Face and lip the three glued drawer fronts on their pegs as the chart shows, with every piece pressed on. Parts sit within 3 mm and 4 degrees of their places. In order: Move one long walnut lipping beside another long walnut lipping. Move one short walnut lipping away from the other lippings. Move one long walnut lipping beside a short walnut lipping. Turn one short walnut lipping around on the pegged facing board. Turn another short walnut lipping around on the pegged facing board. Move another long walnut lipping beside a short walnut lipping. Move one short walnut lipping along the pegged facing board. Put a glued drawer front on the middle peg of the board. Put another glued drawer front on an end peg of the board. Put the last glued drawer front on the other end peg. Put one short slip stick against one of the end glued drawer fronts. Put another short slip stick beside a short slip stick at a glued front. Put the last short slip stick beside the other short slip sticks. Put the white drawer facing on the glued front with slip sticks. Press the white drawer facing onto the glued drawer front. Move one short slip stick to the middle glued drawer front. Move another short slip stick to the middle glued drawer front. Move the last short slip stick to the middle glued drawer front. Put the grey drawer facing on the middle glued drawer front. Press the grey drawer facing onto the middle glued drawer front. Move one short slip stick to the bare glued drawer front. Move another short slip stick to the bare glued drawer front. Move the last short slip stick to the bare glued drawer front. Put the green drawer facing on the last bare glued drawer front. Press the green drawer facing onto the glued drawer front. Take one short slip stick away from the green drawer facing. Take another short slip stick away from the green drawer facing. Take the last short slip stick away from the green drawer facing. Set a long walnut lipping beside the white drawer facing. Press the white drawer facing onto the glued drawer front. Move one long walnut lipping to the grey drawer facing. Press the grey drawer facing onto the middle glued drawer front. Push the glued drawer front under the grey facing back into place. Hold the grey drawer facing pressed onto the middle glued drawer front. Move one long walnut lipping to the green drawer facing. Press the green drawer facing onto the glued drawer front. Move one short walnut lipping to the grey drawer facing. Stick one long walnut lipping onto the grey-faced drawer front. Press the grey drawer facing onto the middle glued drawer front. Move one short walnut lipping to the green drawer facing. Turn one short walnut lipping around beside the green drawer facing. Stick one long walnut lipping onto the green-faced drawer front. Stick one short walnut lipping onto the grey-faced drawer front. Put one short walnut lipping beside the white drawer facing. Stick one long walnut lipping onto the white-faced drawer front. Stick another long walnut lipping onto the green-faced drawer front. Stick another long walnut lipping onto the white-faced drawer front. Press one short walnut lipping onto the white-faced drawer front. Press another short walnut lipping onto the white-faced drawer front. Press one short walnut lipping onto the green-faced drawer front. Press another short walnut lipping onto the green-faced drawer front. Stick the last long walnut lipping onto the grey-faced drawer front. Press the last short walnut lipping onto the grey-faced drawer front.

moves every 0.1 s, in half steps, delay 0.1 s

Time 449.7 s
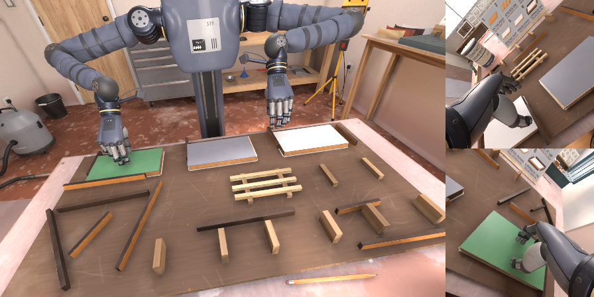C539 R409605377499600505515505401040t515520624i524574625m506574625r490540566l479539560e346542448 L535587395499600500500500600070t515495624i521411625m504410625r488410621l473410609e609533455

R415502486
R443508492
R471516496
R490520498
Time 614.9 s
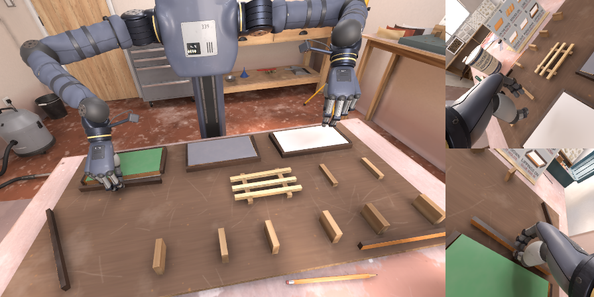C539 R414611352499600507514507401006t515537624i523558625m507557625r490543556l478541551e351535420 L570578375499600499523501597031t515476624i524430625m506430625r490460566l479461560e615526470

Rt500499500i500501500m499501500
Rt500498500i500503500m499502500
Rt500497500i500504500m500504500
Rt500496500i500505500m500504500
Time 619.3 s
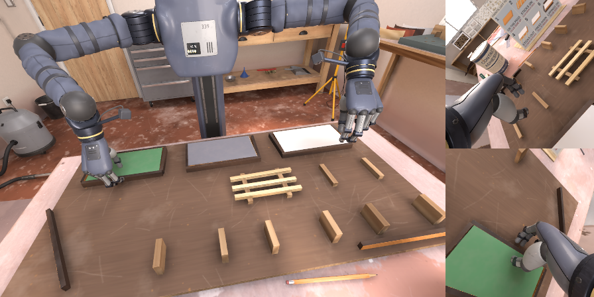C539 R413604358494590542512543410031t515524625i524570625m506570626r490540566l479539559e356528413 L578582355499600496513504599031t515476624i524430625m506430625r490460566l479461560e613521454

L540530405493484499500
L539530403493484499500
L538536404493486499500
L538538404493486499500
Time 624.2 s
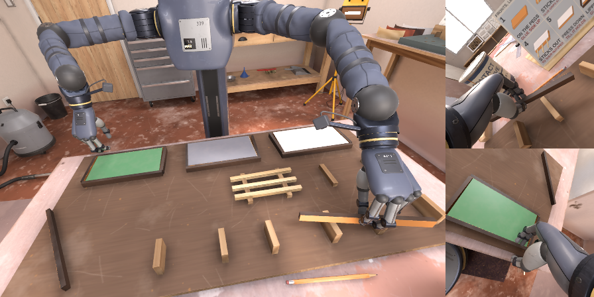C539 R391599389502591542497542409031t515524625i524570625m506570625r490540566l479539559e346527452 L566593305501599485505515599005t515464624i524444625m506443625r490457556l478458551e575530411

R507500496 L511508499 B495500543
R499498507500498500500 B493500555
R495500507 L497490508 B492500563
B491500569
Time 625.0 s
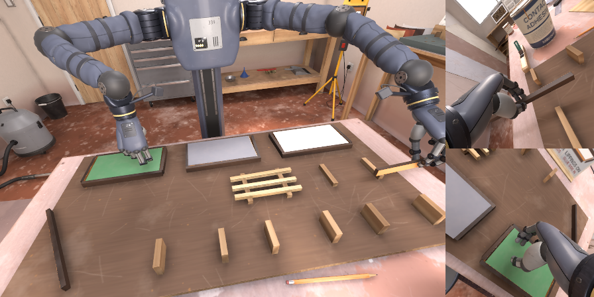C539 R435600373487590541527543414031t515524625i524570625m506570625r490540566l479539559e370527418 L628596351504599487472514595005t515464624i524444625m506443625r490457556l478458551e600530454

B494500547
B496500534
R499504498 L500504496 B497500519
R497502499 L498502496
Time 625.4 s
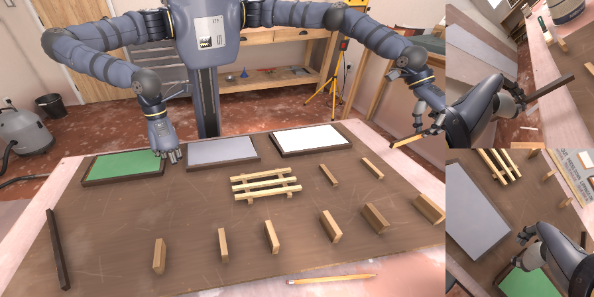C539 R455599371481590539540543419031t515524625i524570625m506570625r490540566l479539559e384527406 L649595378506599487459514590005t515464624i524444625m506443625r490457556l478458551e606530476

R494502501 L494500496
hold
hold
hold
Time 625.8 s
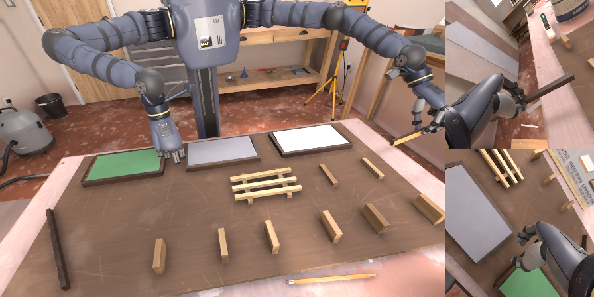C539 R455599371480590538541543419031t515524625i524570625m506570625r490540566l479539559e384527406 L650595380506599487458514589005t515464624i524444625m506443625r490457556l478458551e606530478

hold
hold
hold
L480500510500502500500
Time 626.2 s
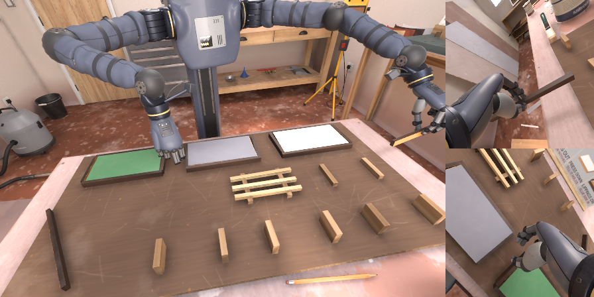C539 R456599371480590538541543419031t515524625i524570625m506570625r490540566l479539559e384527406 L650595380506599487458514590005t515464624i524444625m506443625r490457556l478458551e606530477

L457500521500504500500
L434500534500506500500
L418500542500508500500
L409502546501510502500e523480565
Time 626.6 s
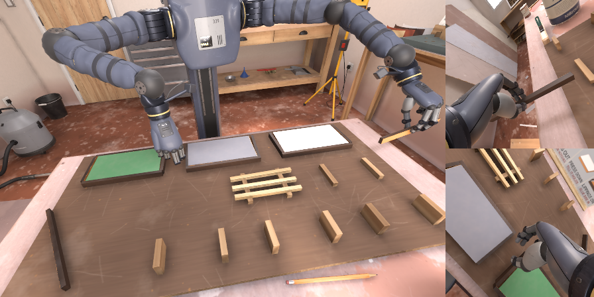C539 R456599371480590539541543419031t515524625i524570625m506570625r490540566l479539559e384527406 L639595385507599487461514591005t515464624i524444625m506443625r490457556l478458551e611522488

L407504546501510502500e520498564
L408508545501510502500e516504555
L411512546501510502500e511502546
L411514546501510502500e509502540
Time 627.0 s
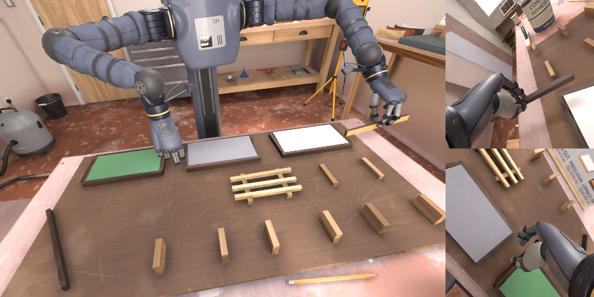C539 R456599371480590539541543419031t515524625i524570625m506570625r490540566l479539559e384527406 L621595393505599487467514593005t515464624i524444625m506443625r490457556l478458551e613523497

L408514545501510502500
L408516545501510502500
L410518544500510500500
L410518544500510500500
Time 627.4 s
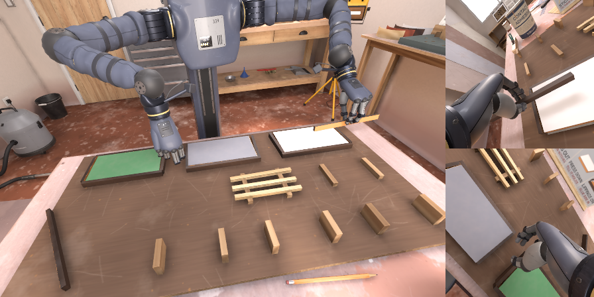C539 R456599371480590538541543419031t515524625i524570625m506570625r490540566l479539559e384527406 L601598403504599486474514595005t515464624i524444625m506443625r490457556l478458551e615525505

L410518544501510502500
L411522546501510502500e499510503
L415526544501510502500e497512495
L426534536501508502500e499514489
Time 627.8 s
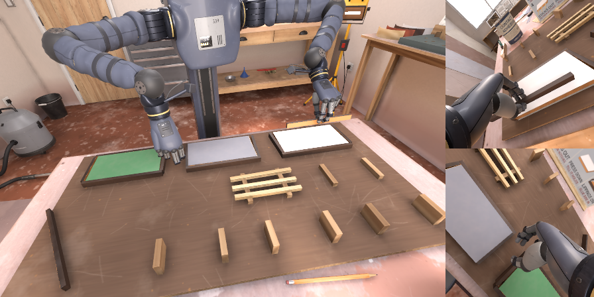C539 R456599371480590538541543419031t515524625i524570625m506570625r490540566l479539559e384527406 L581601413503599486481514597005t515464624i524444625m506443625r490457556l478458551e615528508

L442540528500506500500
L466538517
L484532508
L495522503501502502500
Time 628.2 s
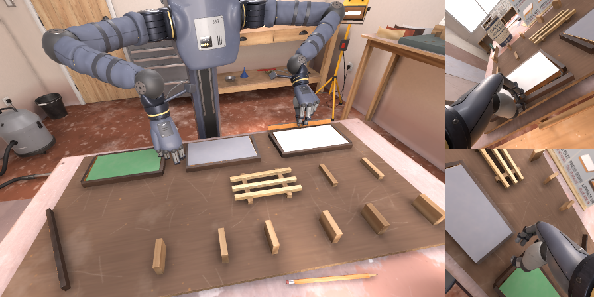C539 R456599371480590538541543419031t515524625i524570625m506570625r490540566l479539559e384527406 L569608419502599486485514598005t515464624i524444625m506443625r490457556l478458551e615532505

L498512501
hold
hold
Lt502491497i499505498m500503499
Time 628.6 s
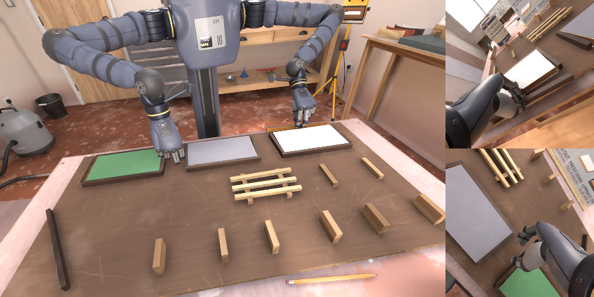C539 R456599371480590538541543419031t515524625i524570625m506570625r490540566l479539559e384527406 L568611420502599486486514598005t515464624i524444625m506443625r490457556l478458551e614534504

Lt501497499i500502499m500501499
Lt500501500i500499500m500499500
Lt500502500i500498500m500498500
Lt500503500i500497500m500497500
Lt500504500i500496500m500496500
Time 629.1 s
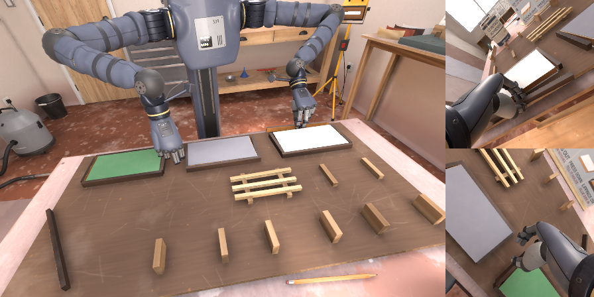C539 R456599371480590538541543419031t515524625i524570625m506570625r490540566l479539559e384527406 L568611420502599486486514598009t515466624i524443626m506441625r490457556l478458551e614534504

Lt500510500i500488500m500489500r500502504l500502504
Lm500487501r500501504l500501503
Lm500486501r500502507l501502506
Lm500488501
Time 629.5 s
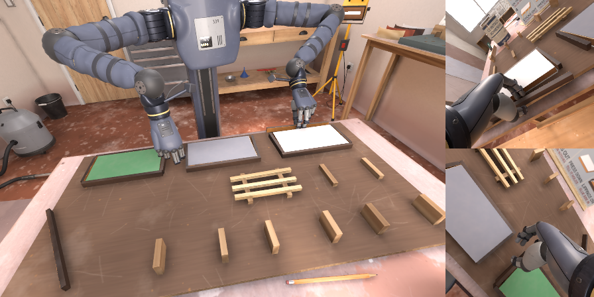C539 R456599371480590538541543419031t515524625i524570625m506570625r490540566l479539559e384527406 L568611420502599486486514598025t515474624i524433625m506435624r490459559l478460553e614534504

L503504496m501489502r500500504l500500503
Lm501490502r500500502l500500502
L503504496m501490503r500500502l500500502
L501502502499500498500m501489503
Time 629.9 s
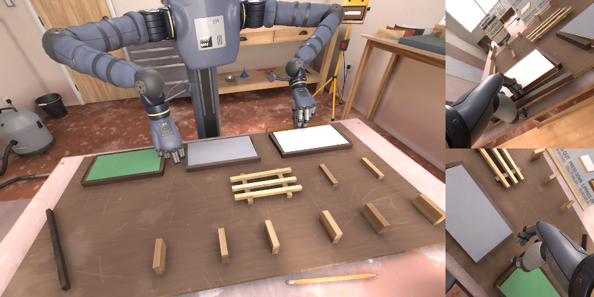C539 R456599372480590538541543419031t515524625i524570625m506570625r490540566l479539559e384527406 L568611420502599486486514598031t514476624i524430625m506431623r490459564l478460558e614534504

L500500509495500498500
L499498507490500498500m500491503r500501501
L500496504486500498500m500495502
L500496500484500499500m500498501
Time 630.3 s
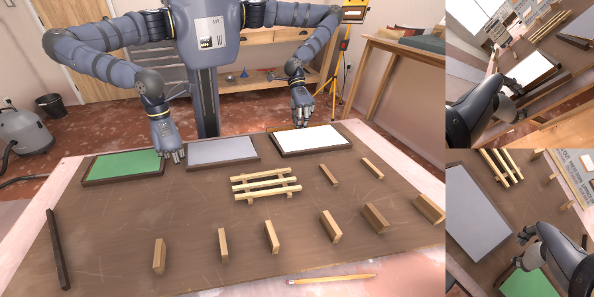C539 R456599371480590538541543419031t515524625i524570625m506570625r490540566l479539559e384527406 L568610421503598481486520597035t514476624i524430625m507422626r490460566l478461559e615535507

L500500500487500500500m500504500
L501502497488500499500m500508499
L501506497488500497500m500508498
L499506498488500497500
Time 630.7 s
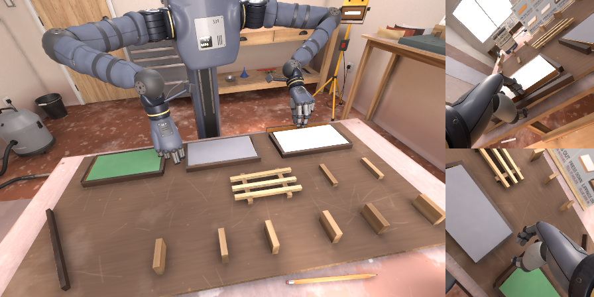C539 R456599371480590538541543419031t515524625i524570625m506570625r490540566l479539559e384527406 L568609420504596471486530595033t514476624i524430625m507426626r490460566l478461559e615537510

L499504498488500499500
L499504498488500499500
L500506496488500499500
L500506496490500498500
